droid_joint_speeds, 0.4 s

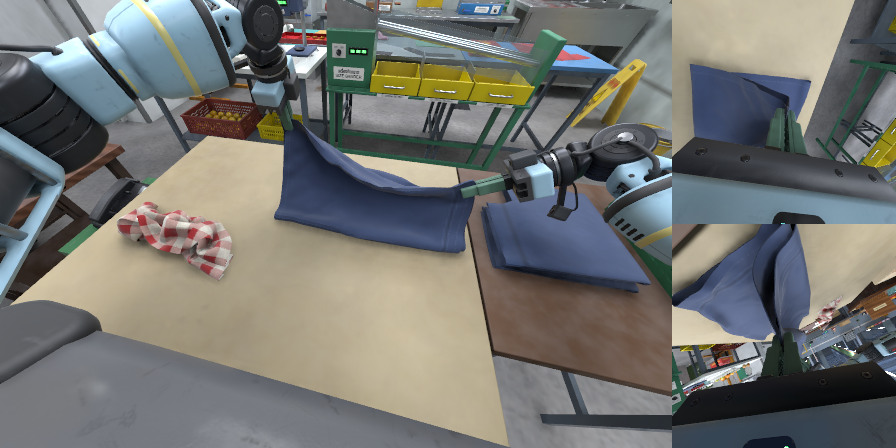R joints 101 41 -60 71 -58 76 130, 620 -175 128, 0 84 -54, -95 16 26, 4. L joints 131 31 -88 66 84 -85 -55, 700 245 191, 32 0 -95, 95 -2 32, 3. Torso joints 349. Base. Camera 209 17 445, 63 14 -77, 22 -98 0

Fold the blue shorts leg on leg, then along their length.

[0.07, -0.16, -0.09, -0.32, -0.03, 0.05, 0.21, 0.95, -0.15, -0.10, -0.01, -0.22, -0.16, 0.29, -0.09, 1.00, 0.000, 0.000, 0.000, 0.000]
